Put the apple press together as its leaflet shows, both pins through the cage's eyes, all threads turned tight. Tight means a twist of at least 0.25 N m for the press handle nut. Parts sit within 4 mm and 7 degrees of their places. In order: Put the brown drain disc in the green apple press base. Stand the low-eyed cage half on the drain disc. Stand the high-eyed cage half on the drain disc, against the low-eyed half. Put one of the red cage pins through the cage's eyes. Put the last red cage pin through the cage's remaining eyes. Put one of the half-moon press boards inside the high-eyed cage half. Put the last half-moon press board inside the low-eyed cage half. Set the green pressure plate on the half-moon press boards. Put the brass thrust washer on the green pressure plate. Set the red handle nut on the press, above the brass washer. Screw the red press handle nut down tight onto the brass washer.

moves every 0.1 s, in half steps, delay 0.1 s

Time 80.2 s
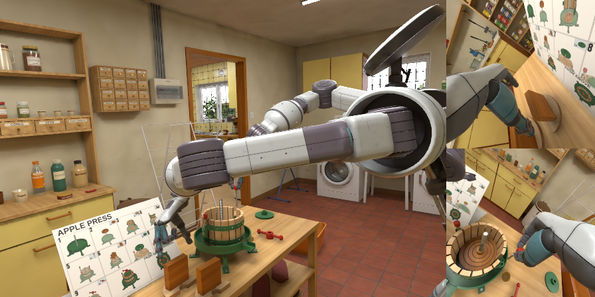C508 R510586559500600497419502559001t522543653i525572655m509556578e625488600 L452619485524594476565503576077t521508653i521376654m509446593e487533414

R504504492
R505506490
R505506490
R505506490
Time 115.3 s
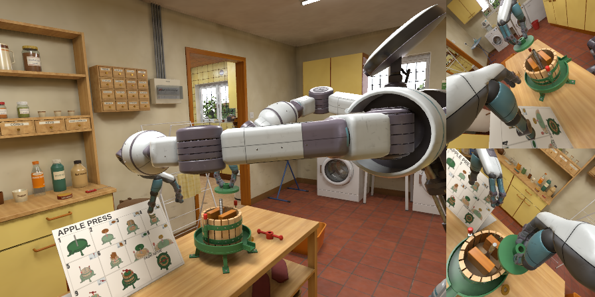C508 R500582554500600500410500543024t522536653i534579654m509580654e620495599 L438592523501600500435500424119t521514652i534370653m509370654e486524420

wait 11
R491498479
R482502459
R475504443 L500498498
R471506438502500500500
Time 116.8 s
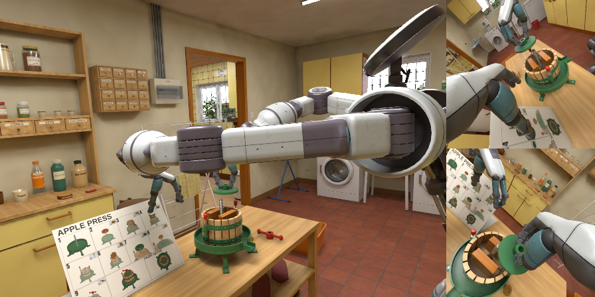C508 R498583550500600500410500543024t522536653i534579654m509580654e617495597 L438592523501600500434500424119t521514652i534370653m509370654e486524420

R477508449
R486514465
R495516486
R500518498
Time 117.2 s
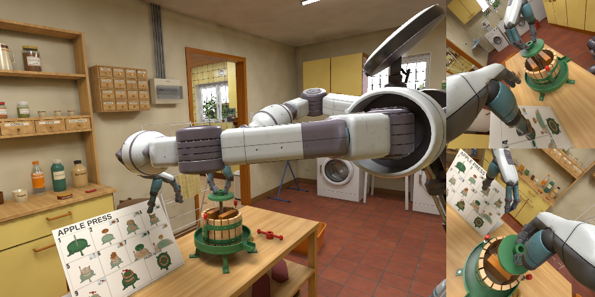C508 R493586539500600501410500543024t522536653i534580654m509580654e609497591 L438592523501600500435501424119t521514652i534370653m509370654e486524420

R502520502
R502522498
R500524498
R500526498
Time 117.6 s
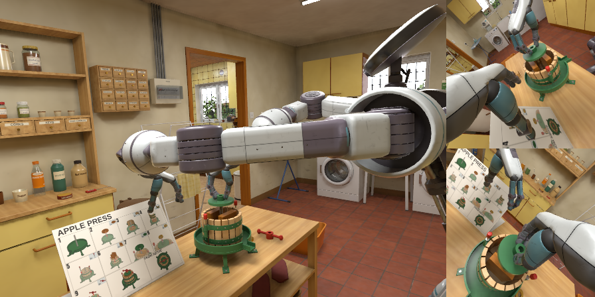C508 R493591539500600501410500543024t522536653i534579654m509580654e608501591 L438592523501600500434500424119t521514652i534370653m509370654e486524420

R502528500
R502526500
R500524500
R500522500e492512496
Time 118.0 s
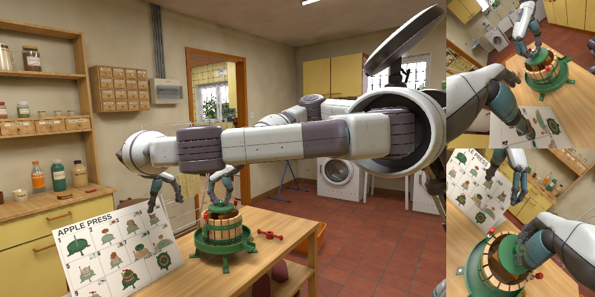C508 R493598539500600501410500543024t522536653i534579654m509580654e607505591 L438592523501600500435500424119t521514652i534370653m509370654e486524420

R502512500e494502496
hold
Rt501533488i498484495
hold
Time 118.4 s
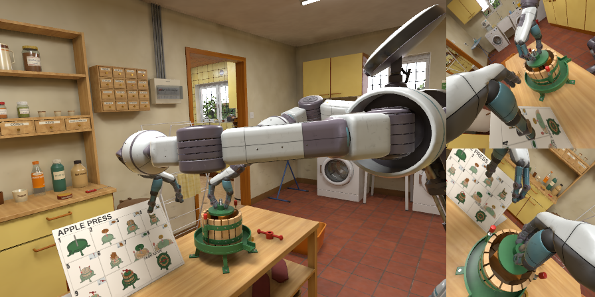C508 R493601539500600501410499543024t522536653i534579654m509580654e606506591 L438592523501600500435500424119t521514652i534370653m509370654e486524420

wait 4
R500504500t500522493i498489497m499489496
R500502500t500505499i499497499m500497499
Rt500499500i500501500m500501500
R500500500
R500482500i500501500m500501500
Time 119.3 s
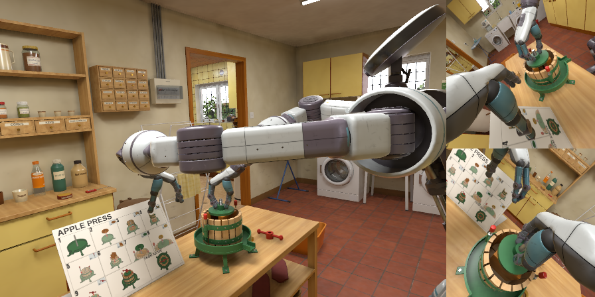C508 R493601539500600501410499543026t523534653i535581655m509581654e606506591 L438592523501600500435500424119t521514652i534370653m509370654e486524420

R500462500t500499500
R500446500t500497500i500503500m500503500
R500448500t500493500i500507500m500507500
R500468500t499492500i499509500m500509500
